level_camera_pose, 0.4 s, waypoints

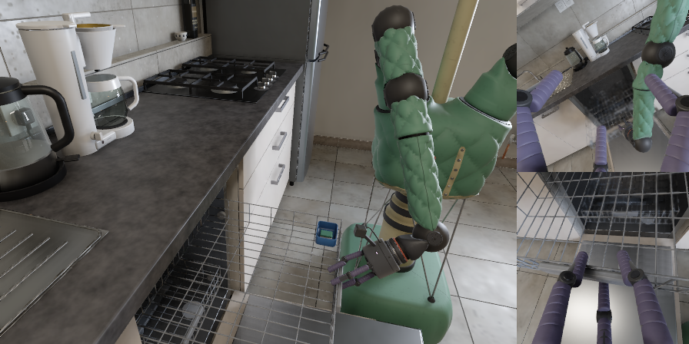R 207 633 572, -83 55 -4, -23 -28 93, 42. L 521 106 554, -90 7 42, 42 0 91, 102. Camera 1235, 1 50 87, 100 -1 0
R552658393417555496477472593042 L630527388410507542542500591102

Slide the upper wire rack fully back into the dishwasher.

R515658403417555496477472593018 L630527389410507542542501591102
